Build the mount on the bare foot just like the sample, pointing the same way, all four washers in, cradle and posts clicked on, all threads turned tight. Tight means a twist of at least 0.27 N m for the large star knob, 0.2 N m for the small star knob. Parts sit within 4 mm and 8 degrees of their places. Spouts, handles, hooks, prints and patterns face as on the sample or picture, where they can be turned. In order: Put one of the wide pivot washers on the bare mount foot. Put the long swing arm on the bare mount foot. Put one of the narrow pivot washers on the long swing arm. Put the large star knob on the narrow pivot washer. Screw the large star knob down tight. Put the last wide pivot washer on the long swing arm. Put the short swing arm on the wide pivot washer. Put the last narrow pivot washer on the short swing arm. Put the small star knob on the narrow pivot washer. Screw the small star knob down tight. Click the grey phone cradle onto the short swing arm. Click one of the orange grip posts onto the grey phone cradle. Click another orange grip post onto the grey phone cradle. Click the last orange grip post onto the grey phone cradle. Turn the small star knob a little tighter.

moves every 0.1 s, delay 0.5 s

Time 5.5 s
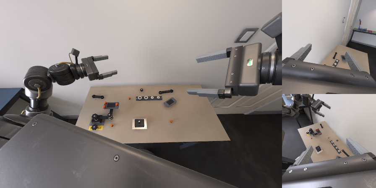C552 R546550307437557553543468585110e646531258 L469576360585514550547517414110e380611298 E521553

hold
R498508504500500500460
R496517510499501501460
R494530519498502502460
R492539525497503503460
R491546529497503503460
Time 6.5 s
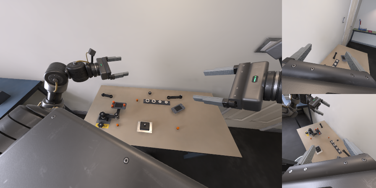C551 R550558307442557558551471581086e647535251 L479576362589514543540517410110e386612307 E525552

R490551531498504503500
R490551531497504503500
R490551531497503503500
R490550531497503503500
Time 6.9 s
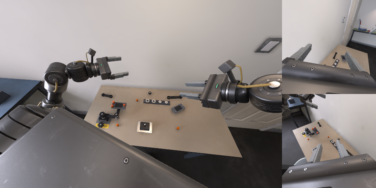C551 R546577319442557558556476580046e643552260 L479576362589515543540517410110e386612307 E525552

R490550531498504503500
R490550531498504503500
R490550531498504503500
R490550531497504503500
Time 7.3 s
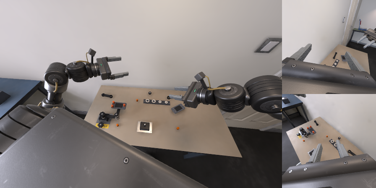C551 R542596331442557558560482578046e637570265 L479576362589515543540517410110e386612307 E525552

R490551532497504503500
R490550532497504503500
R490550532498503503500
R490549532498503503500
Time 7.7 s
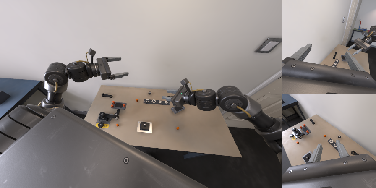C551 R538616342442557558564487576046e629587267 L479576362589515543540517410110e386612307 E525552

R490550532498504503500
R491547530498504503500
R492544527498504503500
R495535519
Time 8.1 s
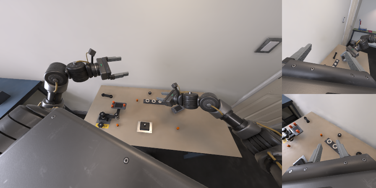C551 R533637356443558558568494573046e616601270 L479576362589515543540517410110e386612307 E525552

R497526510
R500513503
hold
hold
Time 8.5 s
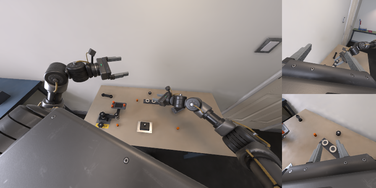C551 R529656367443558559571499570046e603607274 L479576362589515543540517410110e386612307 E525552

hold
hold
R499506501
R499511500499500501500
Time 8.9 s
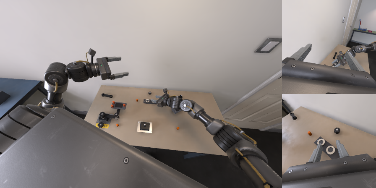C551 R529663369443557559572500570046e599609275 L479576362589515543540517410110e386612307 E525552

R499516499
R500515500
R500514500
R500510500
R500506500
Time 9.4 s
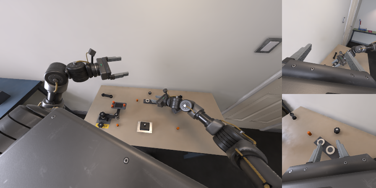C551 R528665369443557559572500570046e597610275 L479576362589514543540517410110e386612307 E525552

hold
hold
hold
R500500499500500500482
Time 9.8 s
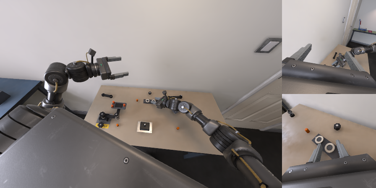C551 R528670369443557559572501570046e595611275 L479576362589514543540517410110e386612307 E525552

hold
hold
hold
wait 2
R500500500500500500494
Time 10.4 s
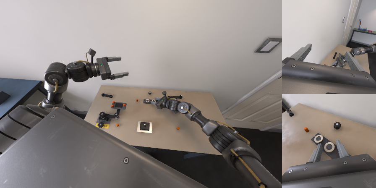C551 R528671369443557559572501570045e595611275 L479576362589514543540517410110e386612307 E525552

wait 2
R500492500
R499484498
R496482490
R492486479
R486489464
R482489452
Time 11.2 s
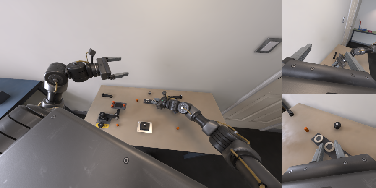C551 R528670369443557559572501570033e595611275 L479576362589514543540517410110e386612307 E525552

R478489444
R478488444
R477488443
R478489443
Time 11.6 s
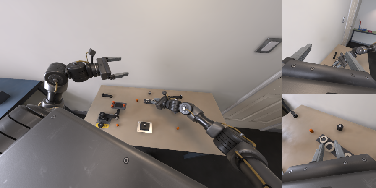C551 R526664362443557559572500569033e601612271 L479577362589514543540517410110e386612307 E525552

R478489443
R478490444
R481491452
R485495462
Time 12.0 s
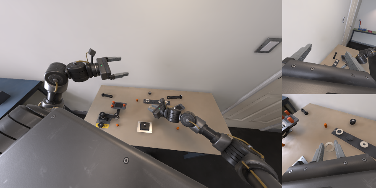C551 R517660341443557559572500569033e607618260 L479576362589514543540517410110e386612307 E525552

R490503476
R495510487
R498510496
R500505499
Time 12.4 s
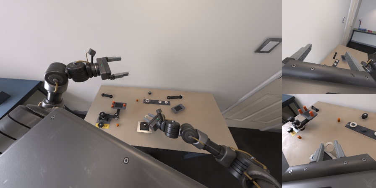C551 R509656320443557559572500569033e608624250 L479576362589514543540517410110e386612307 E525552

hold
hold
R500501500
R501503499
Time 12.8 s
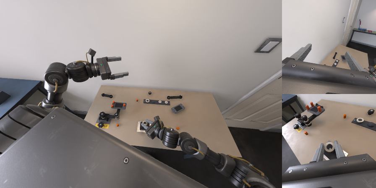C551 R507658314443557559572501569033e607627245 L479576362589514543540517410110e386612307 E525552

R501505499
R501506499
R500506500
R500505500
R500505500
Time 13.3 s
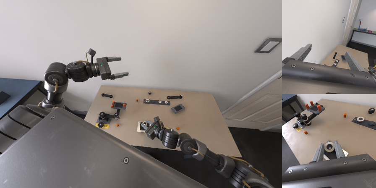C551 R507659314443557559572501570033e607627245 L479576362589514543540517410110e386612307 E525552

R500505500
R500506500
R500505500
R500505500
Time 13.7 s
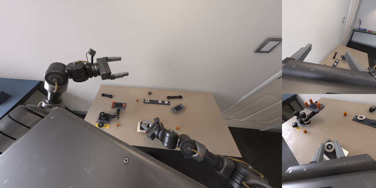C551 R507661313443557559572501570033e606628243 L479576362589514543540517410110e386612307 E525552

R500505500
R500506500
R500506500
hold
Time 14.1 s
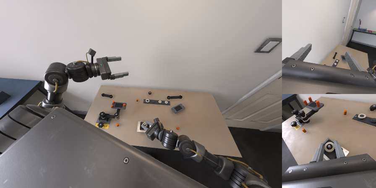C551 R507663313443557559572501570033e606628243 L479576362589514543540517410110e386612307 E525552

R500502499
hold
hold
hold
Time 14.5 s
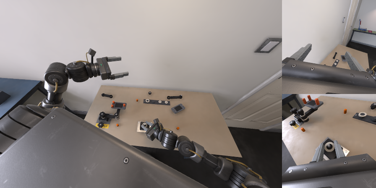C551 R507665314443557559572501570033e605629242 L479576362589514543540517410110e386612307 E525552

R501500500500500500510
hold
hold
hold
hold
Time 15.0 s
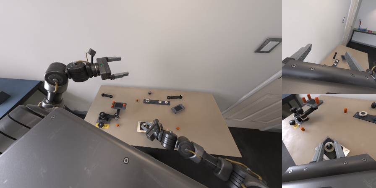C551 R507666313443557559572501570033e605629241 L479576362589514543540517410110e386612307 E525552

hold
R501491500 L507506501499501501460
R503481501500501500500 L516513503499501502460
R514474504500503500500 L529523505498502503460
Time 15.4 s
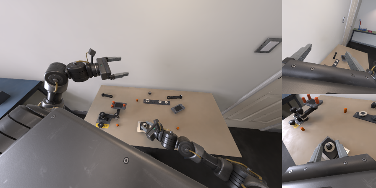C551 R507666313443557559572501570043e605629241 L479576362589514543540517410110e386612307 E525552

R528474507500506500500 L538531507497503504460
R544481511500508500500 L545537507496504505460
R555488513500510500500 L548539508495505506466
R562492513500511500500 L549540507495505506500
R562493510500511500500 L548540508496504506500
R563493508500512499500 L547540507496504505500e546517509
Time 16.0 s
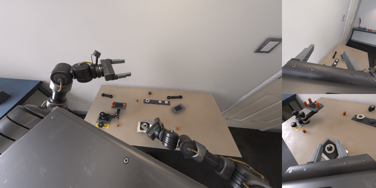C551 R510659314444557560574500568043e610626243 L486582363590518541538517409081e393615311 E525552

R563494505501512499500 L547539508496504505500
R563494501501512500500 L547539508496504506500
R564494498500511500500 L547540508496504506500
R561494496500511500500 L547539508496504506500
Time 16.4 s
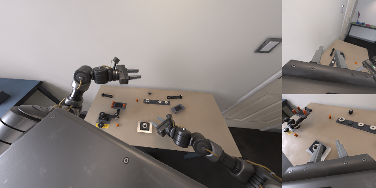C551 R528655318451557566581501559043e619621239 L502595366590525535532514406040e404620316 E525552

R556494496500510500500 L546540508496504506500
R544496496500508500500 L547540508496504506500
R531497498500505500500 L546540508496504506500e543499506
R516499499500503499500 L546539509497504506500
